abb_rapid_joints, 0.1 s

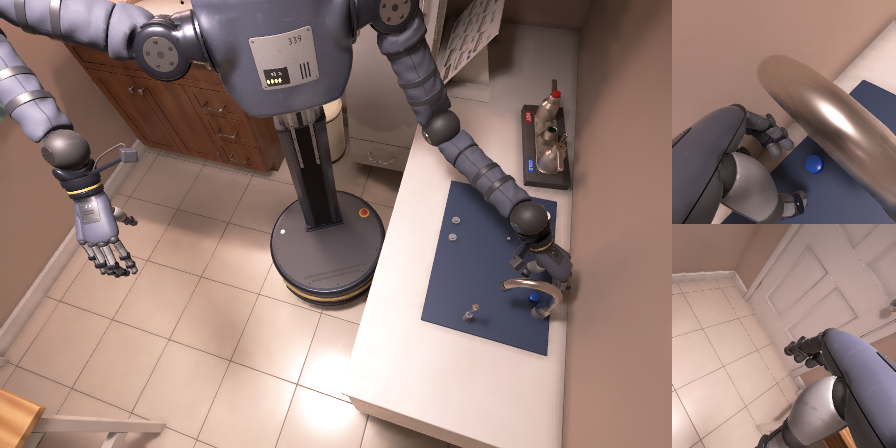R joints 23 122 -52 138 51 -23 61, 352 -409 323, 0 0 -100, 100 0 0, 96, tips 15 -12 123, 21 106 124, 4 106 125, -13 107 122, -28 104 102. L joints 17 20 11 72 -1 -60 33, 568 490 71, 4 -4 -100, -71 -70 0, 44, tips 15 -17 125, 24 -76 126, 6 -76 125, -10 -40 66, -22 -39 60. Torso joints 835. Base. Camera 800 0 1011, -49 3 -87, 21 97 -8
T_ROB_R: MoveAbsJ [22.5,122.3,-52.3,137.7,51.2,-22.9,61.2], vmax, fine, tool0;
T_ROB_R: g_MoveTo 96.0;
T_ROB_R: Set_thumb [14.9,-12.1,123.1];
T_ROB_R: Set_index [21.1,105.7,124.2];
T_ROB_R: Set_middle [3.9,106.3,125.3];
T_ROB_R: Set_ring [-12.5,106.7,121.6];
T_ROB_R: Set_little [-28.2,104.4,102.2];
T_ROB_L: MoveAbsJ [16.9,20.5,10.9,72.2,-0.8,-59.7,33.4], vmax, fine, tool0;
T_ROB_L: g_MoveTo 44.3;
T_ROB_L: Set_thumb [15.2,-16.9,124.7];
T_ROB_L: Set_index [23.7,-76.1,125.7];
T_ROB_L: Set_middle [6.1,-76.2,125.2];
T_ROB_L: Set_ring [-9.7,-39.9,65.8];
T_ROB_L: Set_little [-21.5,-38.6,59.9];
Set_torso [834.7];
Set_base [0.0,0.0,0.0];

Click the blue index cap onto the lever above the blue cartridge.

T_ROB_R: Set_thumb [14.9,-12.0,123.1];
T_ROB_L: MoveAbsJ [17.0,20.3,10.9,71.4,-1.2,-58.9,33.7], vmax, fine, tool0;
T_ROB_L: g_MoveTo 44.2;
T_ROB_L: Set_thumb [15.4,-16.7,124.7];
T_ROB_L: Set_middle [5.8,-76.2,125.1];
T_ROB_L: Set_ring [-9.8,-39.9,65.5];
T_ROB_L: Set_little [-21.3,-38.6,59.8];
